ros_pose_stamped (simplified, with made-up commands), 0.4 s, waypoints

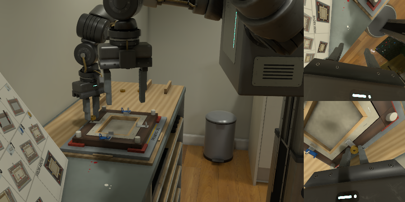R 552 -67 68, 0 0 -100, 62 78 0, 24. L 397 250 236, 0 0 -100, -96 -28 0, 64. Base. Camera 300 968 472, 5 -95 -32, -100 -5 1
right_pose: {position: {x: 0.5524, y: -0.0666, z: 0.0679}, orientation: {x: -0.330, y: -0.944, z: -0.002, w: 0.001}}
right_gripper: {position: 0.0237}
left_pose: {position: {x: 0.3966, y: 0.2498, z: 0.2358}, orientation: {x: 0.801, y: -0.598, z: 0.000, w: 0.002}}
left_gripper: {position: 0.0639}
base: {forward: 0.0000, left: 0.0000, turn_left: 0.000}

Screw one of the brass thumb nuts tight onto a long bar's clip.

right_pose: {position: {x: 0.5527, y: -0.0664, z: 0.0605}, orientation: {x: -0.336, y: -0.942, z: -0.002, w: 0.001}}
right_gripper: {position: 0.0001}
left_pose: {position: {x: 0.3962, y: 0.2497, z: 0.2360}, orientation: {x: 0.801, y: -0.598, z: 0.000, w: 0.002}}
left_gripper: {position: 0.0647}
base: {forward: 0.0000, left: -0.0001, turn_left: 0.000}
